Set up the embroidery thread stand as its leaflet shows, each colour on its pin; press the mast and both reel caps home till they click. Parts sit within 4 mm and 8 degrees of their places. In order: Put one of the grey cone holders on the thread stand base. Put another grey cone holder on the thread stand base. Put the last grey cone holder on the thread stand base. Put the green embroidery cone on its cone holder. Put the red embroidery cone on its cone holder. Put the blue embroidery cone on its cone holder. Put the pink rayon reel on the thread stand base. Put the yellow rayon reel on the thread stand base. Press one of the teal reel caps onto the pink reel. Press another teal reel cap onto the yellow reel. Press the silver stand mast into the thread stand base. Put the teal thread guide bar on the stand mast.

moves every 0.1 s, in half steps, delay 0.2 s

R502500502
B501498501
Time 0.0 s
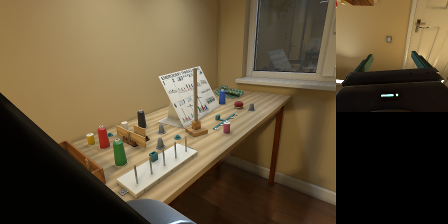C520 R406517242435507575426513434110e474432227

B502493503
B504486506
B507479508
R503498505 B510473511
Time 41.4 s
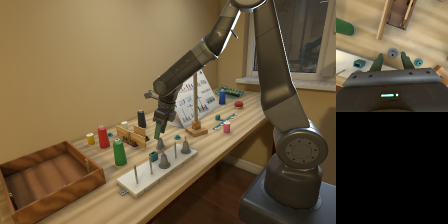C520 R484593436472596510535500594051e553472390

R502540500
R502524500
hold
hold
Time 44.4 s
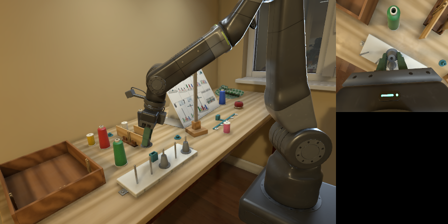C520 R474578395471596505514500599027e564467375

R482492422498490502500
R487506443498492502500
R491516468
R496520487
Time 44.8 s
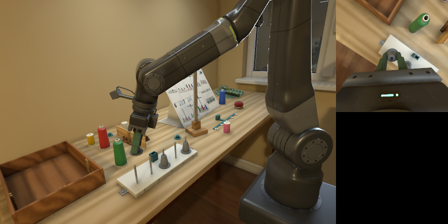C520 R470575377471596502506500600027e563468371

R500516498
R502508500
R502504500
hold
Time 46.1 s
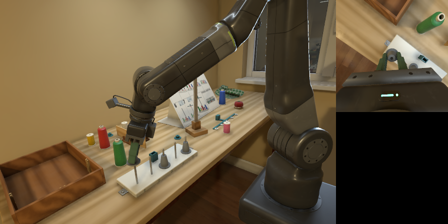C520 R469579374470596502505500600027e560468370

R504504501
R504508501498500498500
R504508503
R502506502
R502508500
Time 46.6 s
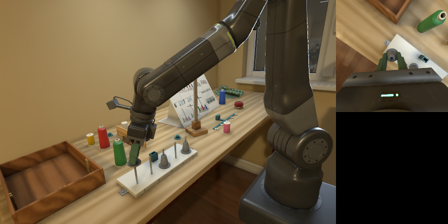C520 R469580374471596501505501600027e560469370

R502512500
R502520500
R500528500
R502538500
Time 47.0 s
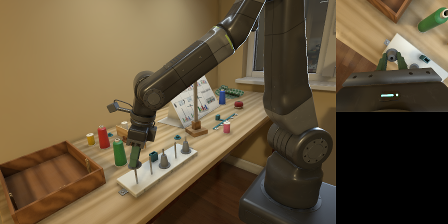C520 R469583374472596501505501600027e558469370

R502542500
R502542502
R502540502
R502534500
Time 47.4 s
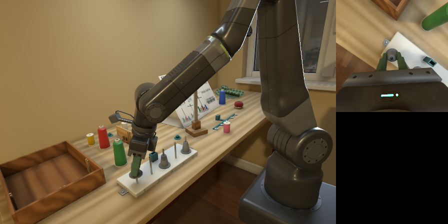C520 R469592374472596501505501600027e551471369

R502528500
R502514500
hold
hold
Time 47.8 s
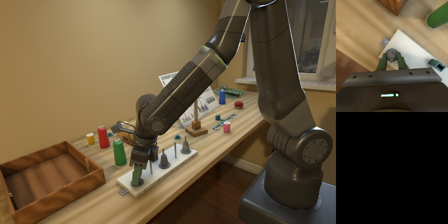C520 R469598374472596501505501600027e547473368

R502500502500498500510
R502500502500500500509
hold
hold
hold
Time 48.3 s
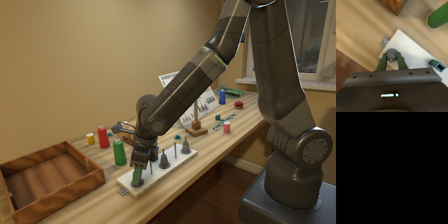C520 R469598375471596501505500600027e547473368

hold
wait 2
R502482500
R502464500
R502438500
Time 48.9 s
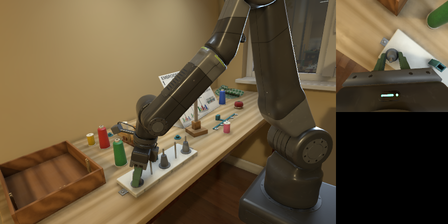C520 R469598375472596501505500600036e548473368

R500418502
R496418510500502502500
R488428522500504502526
R472440546502508502500
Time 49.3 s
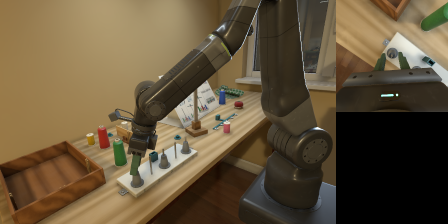C520 R469584375471596501505501600036e558469370

R458448568501512504500
R450458581501514504500
R446466584501514504500
R445476586501514504500
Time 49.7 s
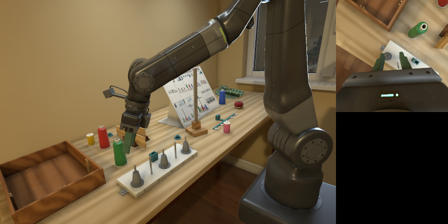C520 R460570388469595504513500599062e558469374

R450486583501514504500
R459502566501510504500
R472516546502506502500
R486526524502504502500
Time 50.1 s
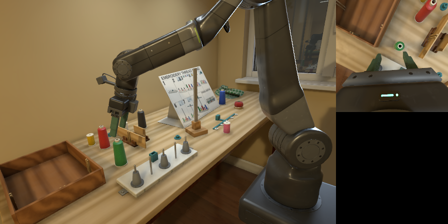C520 R450567404467594507522500598062e549472379

R496528510
R502522502
R502510500
hold
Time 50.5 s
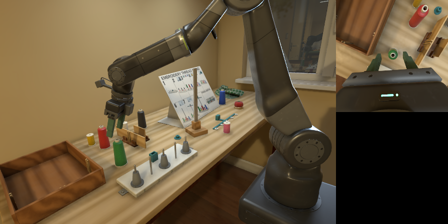C520 R447573409466594508524500597062e544474380

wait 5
R502498498
hold
hold
hold
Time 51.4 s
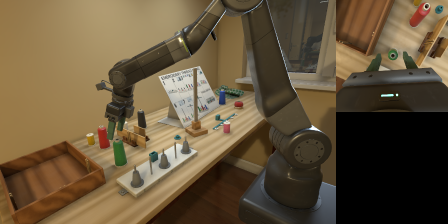C520 R447574408466594508524500597062e544474380

R504508501500502500500
R504518501
R504534501
R504546501
R502546500
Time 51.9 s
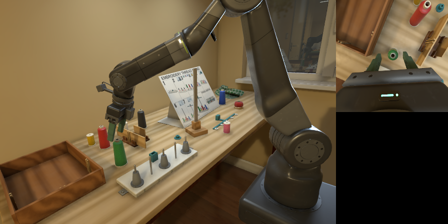C520 R447577408466594509525500597062e542475380

R502536500
R502522500
R504512501
hold
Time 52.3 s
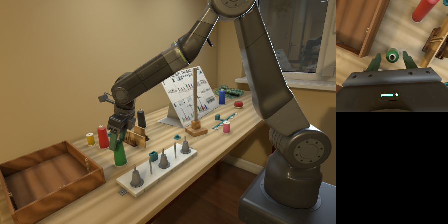C520 R447586408466594509525500597062e538477380

hold
R502498500500500500460
R502498500500500498460
R502498500500500500460
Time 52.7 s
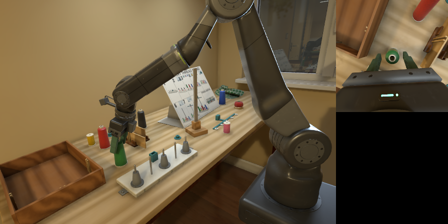C520 R447587409466594509525500597062e538477380

hold
R502498500500500500460
R502498500500500500462
hold
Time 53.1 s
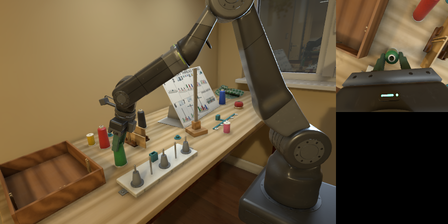C520 R447587409467594509525500597037e538477380

hold
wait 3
R502484498
R505466497
R512442486500496500500
